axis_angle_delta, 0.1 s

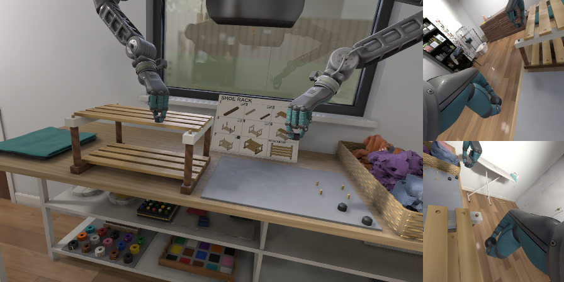R 274 -238 248, 1 1 -100, 67 74 1, 12, tips 15 28 125, 15 65 126, 6 44 66, -10 42 58. L 279 180 249, 0 -1 -100, -65 76 -1, 10, tips 15 -30 124, 15 -65 125, 6 -44 63, -10 -43 56. Base. Camera 988 68 426, -94 -17 -31, -20 98 8

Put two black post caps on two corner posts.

right position: 0.0 -0.1 0.0; gripper: 0.0; thumb: 0.1 0.6 -0.1; index: 0.1 -0.7 -0.1; middle: 0.0 0.0 0.0; ring: 0.0 0.1 0.0
left position: 0.0 -0.1 0.0; gripper: 0.0; thumb: 0.1 -1.1 -0.3; index: 0.2 1.1 -0.3; middle: 0.0 0.0 0.0; ring: 0.0 0.0 0.0
base: -0.1 -6.2 -0.1
